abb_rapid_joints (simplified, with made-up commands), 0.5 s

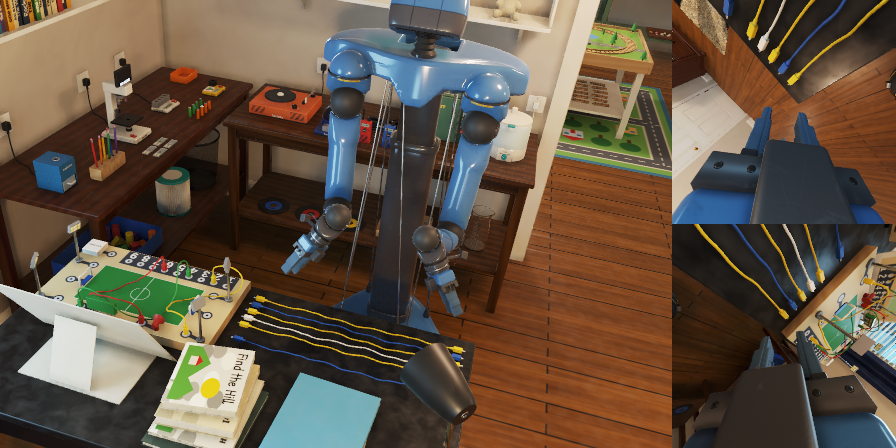R joints -14 12 113 -38 -112 -66, 516 -236 124, 26 -53 -81, 81 -34 48, 35. L joints -11 12 112 -37 -111 -65, 519 259 123, 23 53 -82, -79 -39 -47, 35. Torso joints 597. Base. Camera 1988 239 1306, -81 -19 -55, -28 96 8
T_ROB_R: MoveAbsJ [-14.3,11.7,113.3,-38.1,-111.5,-65.6], v10, fine, tool0;
T_ROB_R: g_MoveTo 35.0;
T_ROB_L: MoveAbsJ [-10.9,12.4,112.4,-37.2,-111.5,-65.2], v10, fine, tool0;
T_ROB_L: g_MoveTo 35.0;
Set_torso [596.9];
Set_base [0.0,0.0,0.0];

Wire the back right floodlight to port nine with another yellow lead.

T_ROB_R: MoveAbsJ [-10.8,18.7,93.1,-52.3,-109.2,-89.6], v200, fine, tool0;
T_ROB_L: MoveAbsJ [-11.7,20.2,91.1,-51.2,-111.2,-84.0], v200, fine, tool0;
Set_base [0.0,0.1,0.0];
